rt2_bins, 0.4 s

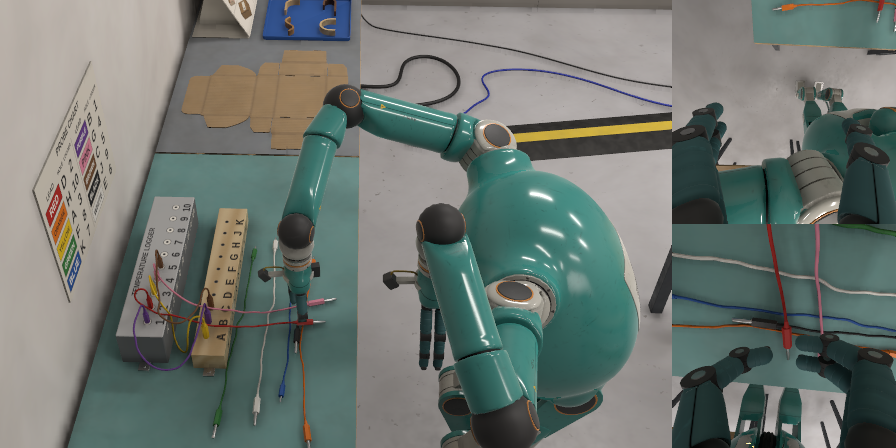R 472 13 63, -1 0 -100, 20 -98 0, 22, tips 0 -20 130, 12 19 131, -12 19 131. L 224 291 350, 0 0 -100, 0 -100 0, 126, tips 0 75 145, 12 -74 147, -12 -74 147. Base. Camera 348 1209 1449, 3 -73 -69, -100 -4 0

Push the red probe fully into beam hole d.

0 125 126 110 132 107 129 209 128 128 128 128 128 128 128 128 128 128 128 128 128 128 128 0 128 128 128 128 128 128 128 128 128 128 128 128
